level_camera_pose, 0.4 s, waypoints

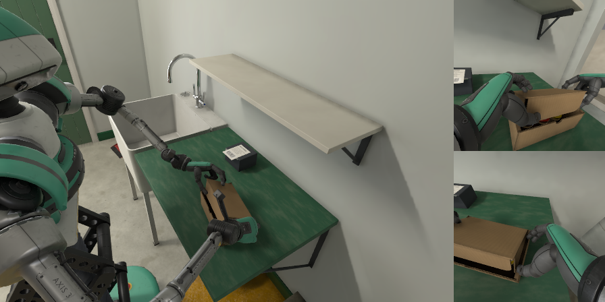R 72 721 541, -19 86 47, 95 5 31, 66, tips 16 7 125, 24 88 125, 6 88 125, -10 41 61, -21 40 55. L -18 693 708, 49 55 -68, -87 31 -38, 57, tips 16 -10 124, 24 -82 125, 6 -83 125, -10 -40 66, -21 -40 60. Base. Camera 807, 3 59 81, 100 -5 0
R518680385481586547595505531066t500500500i500500500m500500500r500500500l500500500 L496673427549555432413531462057t500500500i500500500m500500500r500500500l500500500 B500500500

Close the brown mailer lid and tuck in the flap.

R518682386481587546595505531067t499499500i500501500m500501500r500500502l501500503 L492677426558551437419548465041t496496500m500501500r500500499l499500500
